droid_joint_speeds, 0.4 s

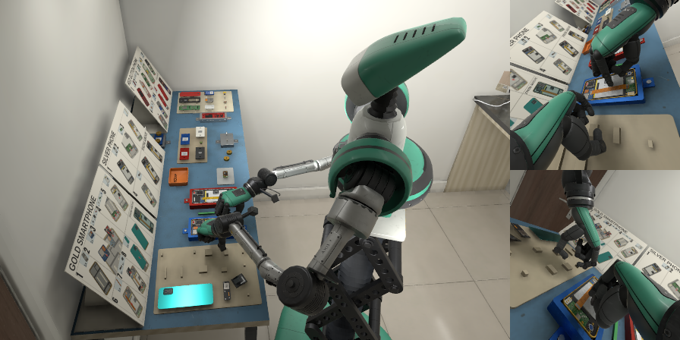R joints 6 18 -37 98 35 -26 -18, 450 46 892, 34 37 -87, 62 61 50, 0, tips 21 44 80, 17 49 125, 6 44 74, -10 40 66, -22 39 59. L joints 27 51 -53 107 44 -47 11, 443 145 887, 1 0 -100, -80 60 -1, 15, tips 18 -26 107, 17 -68 107, 6 -43 74, -10 -40 66, -21 -39 59. Torso joints 385. Base. Camera 88 1031 1941, 19 -76 -62, -97 -26 2

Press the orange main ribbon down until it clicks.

[0.23, -0.19, 0.06, -0.16, -0.05, -0.57, 0.17, 1.00, 0.000, 0.000, 0.000, 0.000, 0.000, 0.000, 0.000, 0.000, 0.000, 0.000, 0.000, 0.000, 0.000, 0.000, 0.000, -0.41, 0.21, 0.26, 0.34, -0.61, -0.16, 0.95, 0.84, 0.000, 0.000, 0.000, 0.000, 0.000, 0.000, 0.000, 0.000, 0.000, 0.000, 0.000, 0.000, 0.000, 0.000, 0.000, -0.001, 0.000, 0.000, 0.000]
